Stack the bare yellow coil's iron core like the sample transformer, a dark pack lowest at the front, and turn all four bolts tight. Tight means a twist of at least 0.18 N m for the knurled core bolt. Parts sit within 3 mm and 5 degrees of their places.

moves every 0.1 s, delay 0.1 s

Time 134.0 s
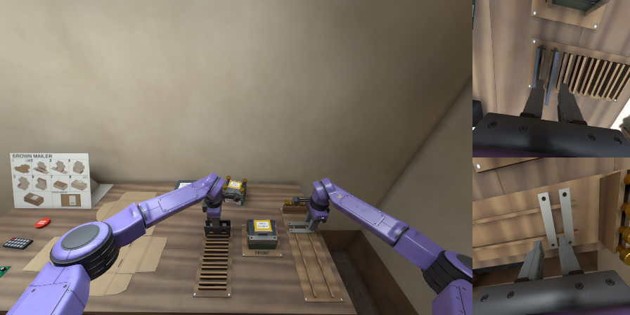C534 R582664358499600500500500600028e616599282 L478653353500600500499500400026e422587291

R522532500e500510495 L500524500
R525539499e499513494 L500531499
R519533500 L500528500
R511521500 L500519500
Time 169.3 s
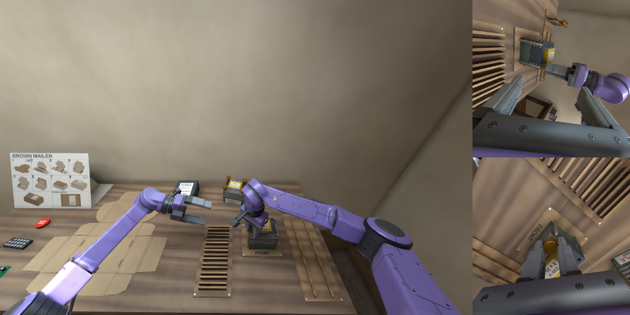C534 R515650341500600500429501570024e590600303 L472632348594534500534406500094e395614268

R500501499500554500500
R500501499500534500500
hold
hold
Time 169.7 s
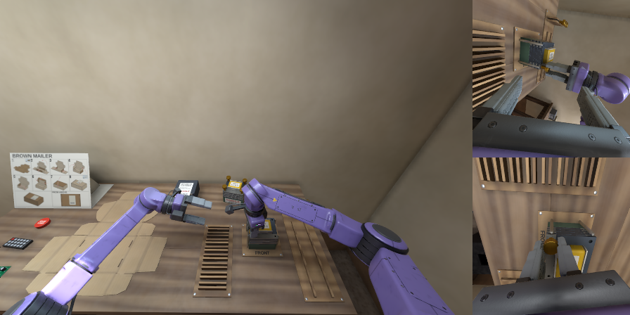C534 R515650341500600500482501598024e589604302 L472632348594534500534406500094e395614268

hold
hold
R500501499500500500510
R500501499500500500503
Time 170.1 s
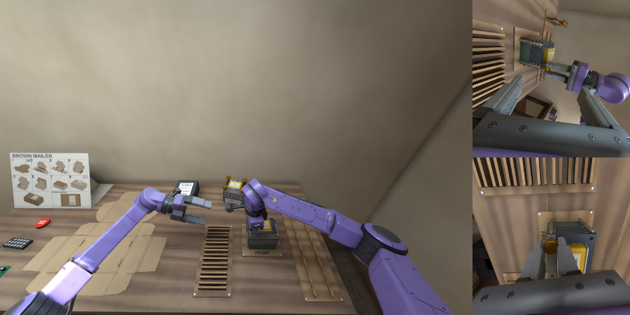C534 R515650341500600500485501599024e589604302 L472632348594534500534406500094e395614268

R500501500
R498501502
R495502504
R487502504
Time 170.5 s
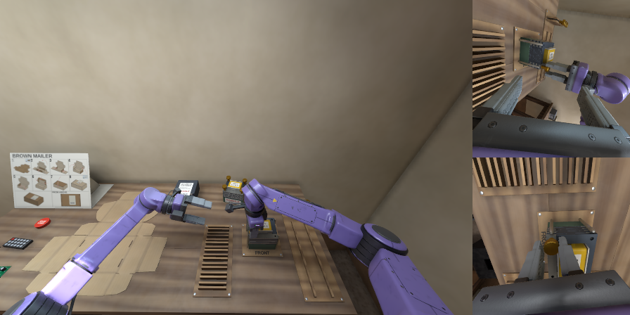C534 R515651341500600499486501599027e589604303 L472632348594534500534406500094e395614268

R481501501
R482501495
R492500491
R516500493e517503491
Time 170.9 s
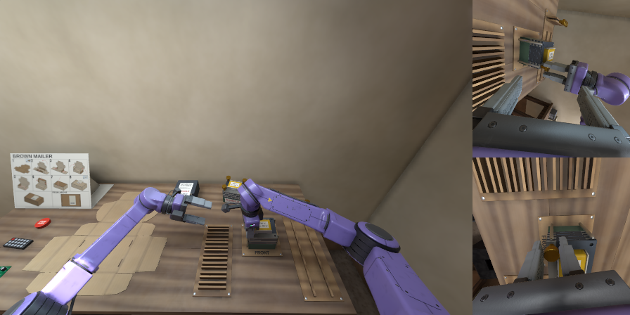C534 R511651341501600499486501599028e585604304 L472632348594535500535406500094e395614268

R538500498500500500500
R539499507
R525499510
R492499507
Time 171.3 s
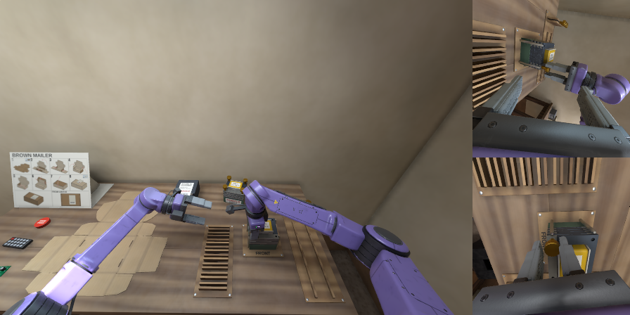C534 R518651340500600500485500599029e592604300 L472632348594534500534406500094e396614267

R466499501
R462500493
R476500488
R508500492e512503493
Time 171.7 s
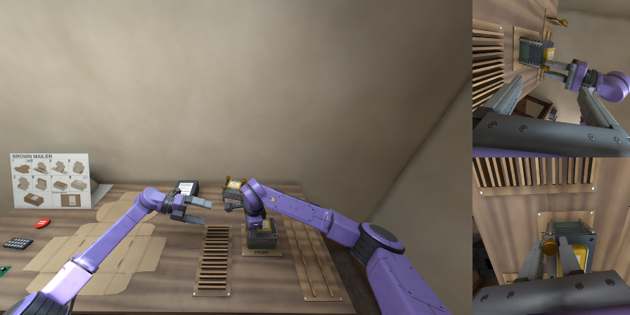C534 R513651341501600499485501599028e586604304 L472632348594535500535406500094e395614268

R535500498e529501485
R539500507
R525500510
R492500507
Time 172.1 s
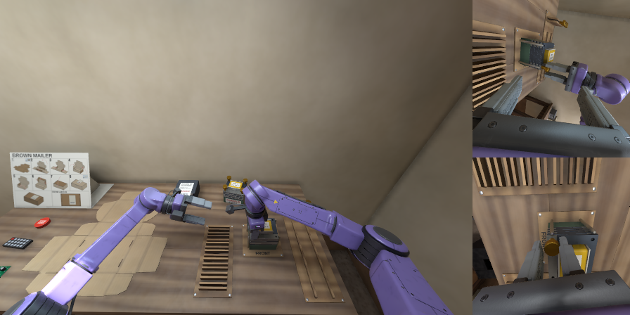C534 R517651340500600500485500599029e592605300 L472632348594534500534406500094e396614267

R466500501
R462500492
R476500488
R508500492
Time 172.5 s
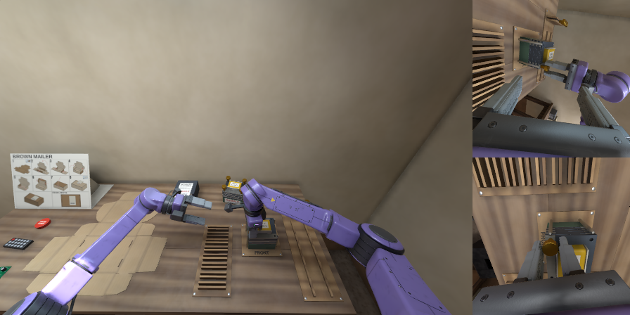C534 R512652341501600499485501599028e586605304 L472632348594535500535406500094e395614268

R535500498e529500486
R540500507
R526500510
R493500507
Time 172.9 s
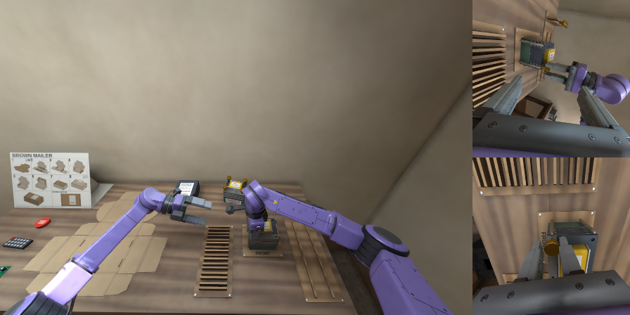C534 R517651340500600500485500599029e592605301 L472632348594534500534406500094e396614267

R466500501
R461500493
R475500488
R508499492
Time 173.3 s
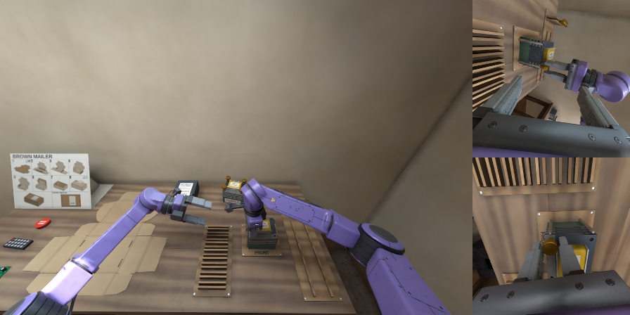C534 R512652341501600499485501599028e585605304 L472632348594535500535406500094e395614268

R535499498e529500486
R540499507
R525500510
R493500507
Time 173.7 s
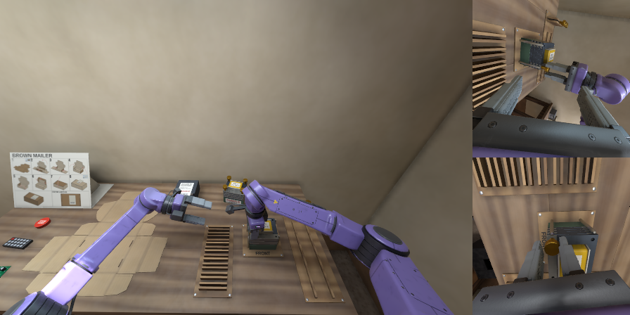C534 R517651340500600500485500599029e592605301 L472632348594534500534406500094e396614267

R465500501
R462500493
R474500488
R498500490
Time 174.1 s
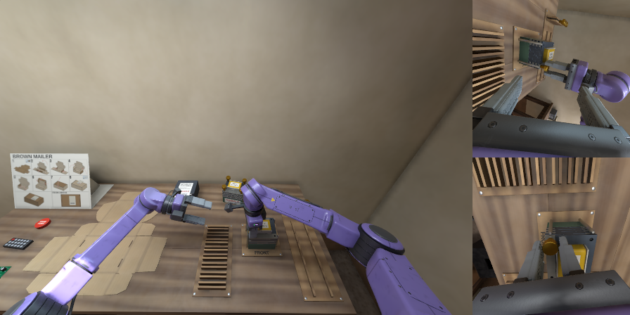C534 R512651341501600499485502599028e585605304 L472632348594535500535406500094e395614268

R516500494501500501504
R520500501
R515500504
R507500504
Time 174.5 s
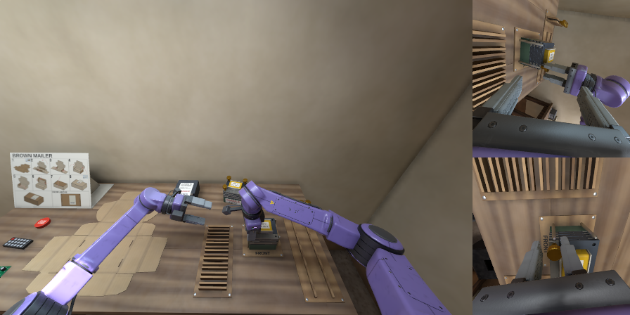C534 R514651339500600500485500599033e589605302 L472632348594534500534406500094e396614268

hold
hold
hold
hold
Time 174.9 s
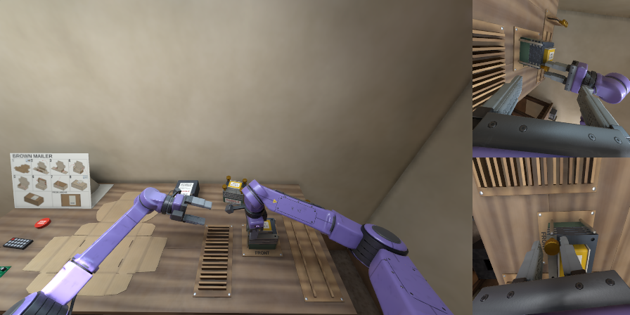C534 R515651340500600500485500599031e590604302 L472632348594534500534406500094e396614268

hold
R500499499500500500496
hold
R500500500
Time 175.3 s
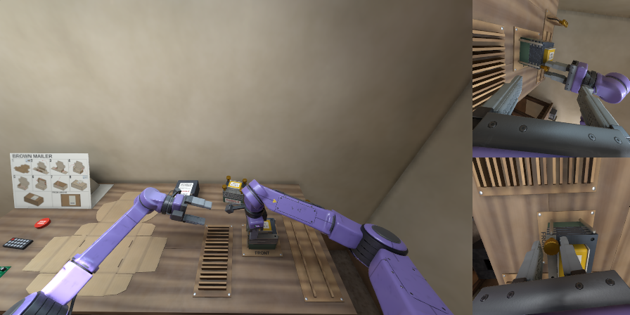C534 R515651340500600500485500599027e589604302 L472632348594534500534406500094e395614268

R499500502
R496500504
R487500504e486503505
R480500501e482504506
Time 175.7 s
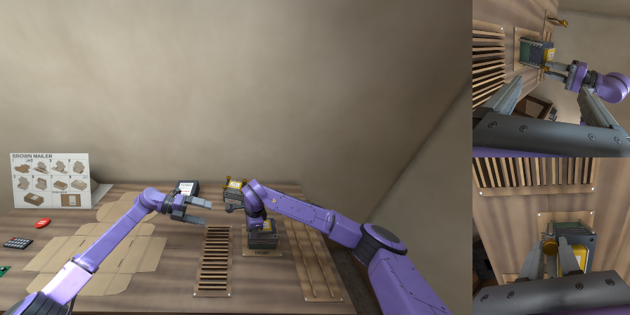C534 R514651341500600499485501599028e588604303 L472632348594535500535406500094e395614268

R482500495500500500500e486505504
R491500491
R516500493
R537500498
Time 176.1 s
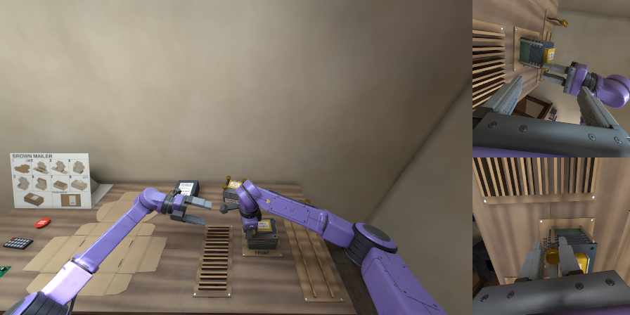C534 R511652339500600499485501599028e587605303 L472632348594534500534406500094e396614268

R540499507
R525499510
R493499507
R466500501e470504513
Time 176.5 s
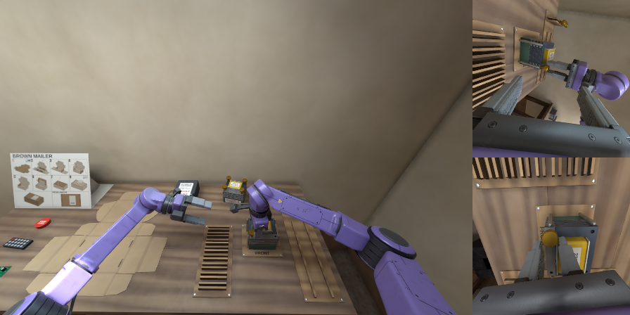C534 R519651342500600500485500599027e591604301 L472632348594535500535406500094e395614268

R462500493
R473500488
R497500490
R516500494
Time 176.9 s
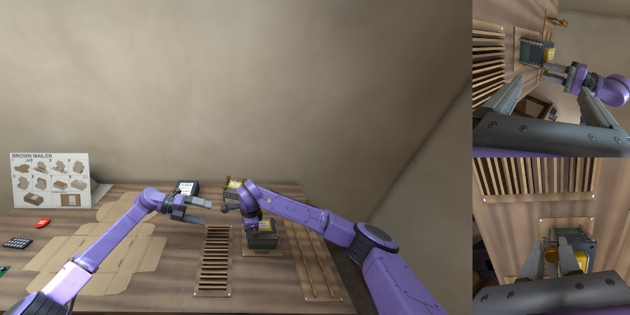C534 R511651340500600499485501599027e586605303 L472632348594534500534406500094e396614268

R520500501
R517500504499501499471
R511500503499501499500
hold
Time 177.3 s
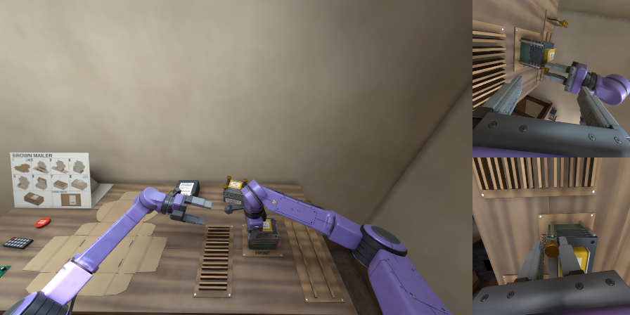C534 R514651340499600500485500599025e589605302 L472632348594534500534406500094e395614268

hold
R505500500499505499500
R505500500499523499500
R505500500499546499500e496512496
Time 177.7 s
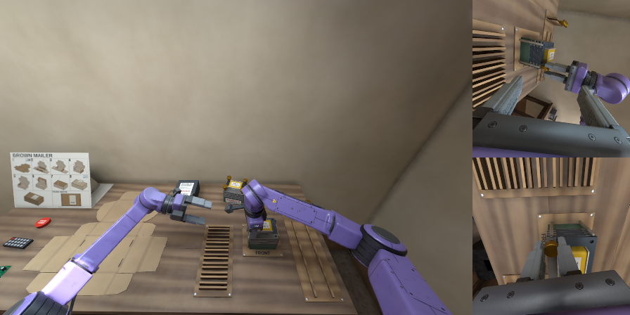C534 R515651340499600500489500599024e590605302 L472632348594534500534406500094e396614268

R505500500500565499500e494517495
R505500499500575498500e493521493
R504500498500580499500
R503500497499581499500
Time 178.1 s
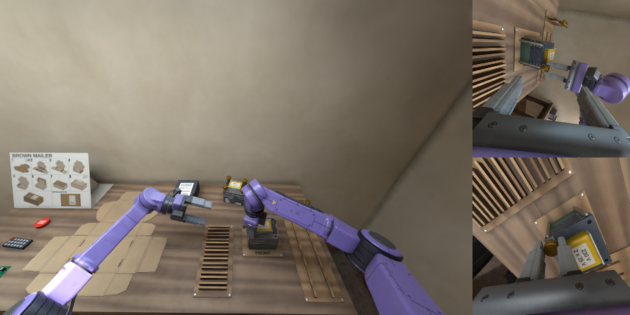C534 R515651341500600500553500585025e588610300 L472632348594534500534406500094e396614268

R502500498500582499500
R501500498499581499500
R501500498500582499500e495510496
R501500498500578499500e497506497
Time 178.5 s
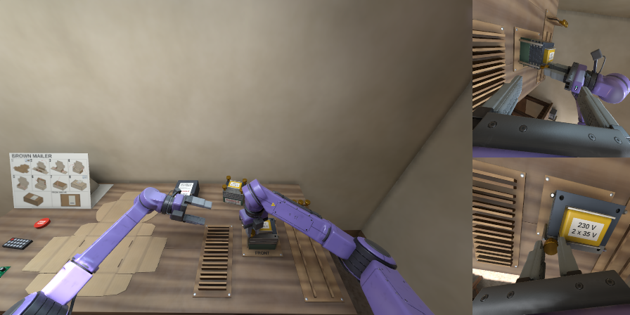C534 R515651340501600499598500519025e585615298 L472632348594534500534406500094e396614268

R500501499500559500500
R500501500
hold
R500501500500506500500
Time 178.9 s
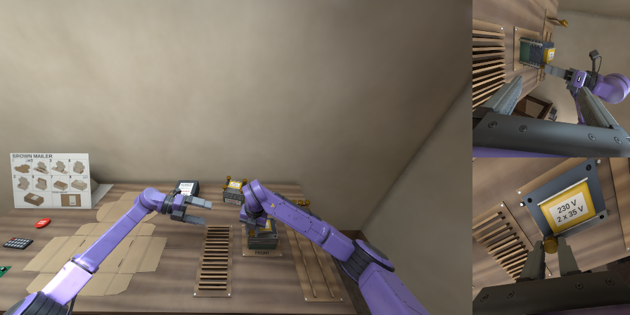C534 R515651341500600499595500469024e585616298 L472632348594534500534406500094e396614268

hold
hold
hold
R500501500500500500516
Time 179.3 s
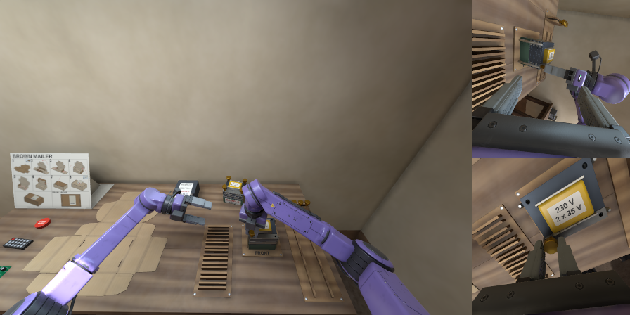C534 R515651341500600500595500467024e584616298 L472632348594534500534406500094e395614268

hold
hold
hold
R500499500
R500495500
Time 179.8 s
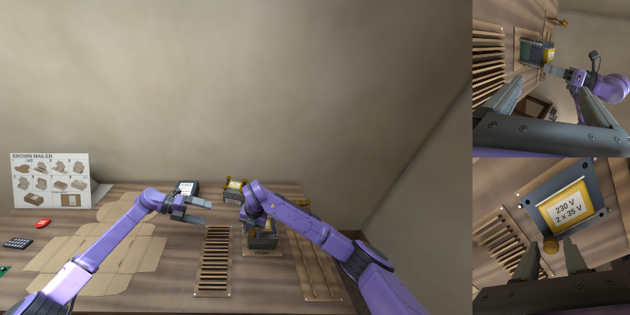C534 R515651340500600499595500467040e584617298 L472632348594534500534406500094e395614268

R500490500500498500500
R501481501500485500500
R505475503500471500500
R518476514500460500500
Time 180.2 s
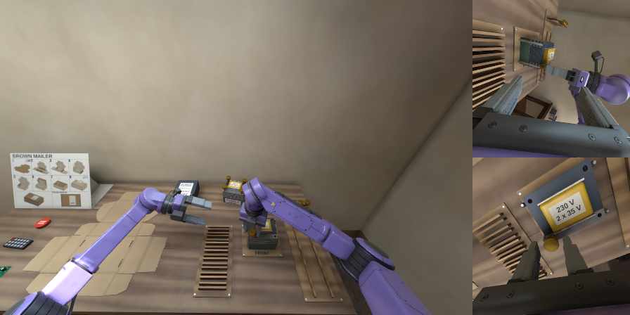C534 R515647341500600500597500477040e585613300 L472632348594534500534406500094e395614268

R532484526500455500500
R546492538499454500500
R553498545499455500500
R557500548500455500500
